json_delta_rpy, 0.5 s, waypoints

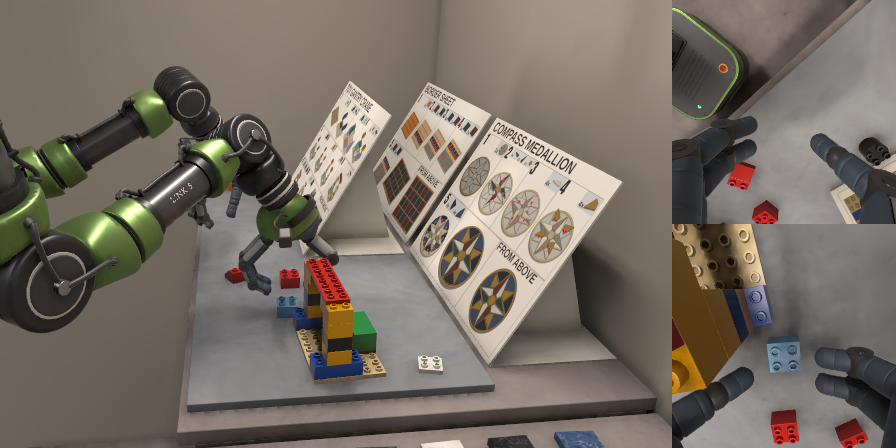R 487 38 51, 0 0 -100, -97 23 0, 47, tips 0 -32 129, 12 32 131, -12 32 130. L 429 300 90, 0 0 -100, 84 55 0, 47, tips 0 32 145, 12 -32 146, -12 -32 146. Base. Camera 240 -845 495, 32 88 -34, 94 -33 3

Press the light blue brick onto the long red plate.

{"right": {"position": {"x": -1.0, "y": 0.1, "z": -34.6}, "rotation": {"roll": -0.1, "pitch": 0.1, "yaw": 0.5}, "grip": 0.27, "thumb": {"thumb_x": 0.0, "thumb_y": 7.5, "thumb_z": 0.0}, "index": {"index_x": 0.0, "index_y": -7.5, "index_z": -0.6}, "middle": {"middle_x": 0.0, "middle_y": -7.4, "middle_z": 0.0}}, "left": {"position": {"x": -0.1, "y": 0.2, "z": -0.1}, "thumb": {"thumb_x": 0.0, "thumb_y": 0.0, "thumb_z": -0.1}, "index": {"index_x": 0.0, "index_y": -0.1, "index_z": -0.1}, "middle": {"middle_x": 0.0, "middle_y": -0.1, "middle_z": -0.1}}}
